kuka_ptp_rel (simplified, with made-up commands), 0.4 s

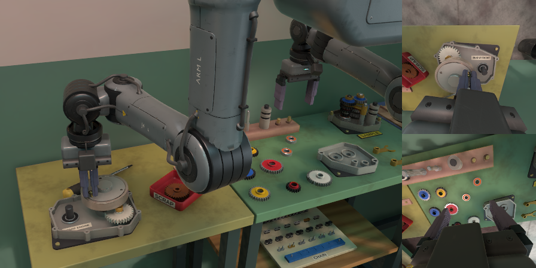R joints 0 -2 -1 101 -9 -101 10, 429 -220 156, 0 0 -100, 0 -100 0, 94. L joints -10 0 12 101 68 -92 90, 303 384 96, 0 0 -100, 18 98 0, 8. Torso joints 646. Base. Camera -480 511 682, 78 -38 -50, -41 -91 5

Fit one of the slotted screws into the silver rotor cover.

L: PTP_REL {A1 0.38, A2 -0.55, A3 0.31, A4 -0.55, A5 0.61, A6 0.81, A7 45.59}
L: GRIP(6.9)
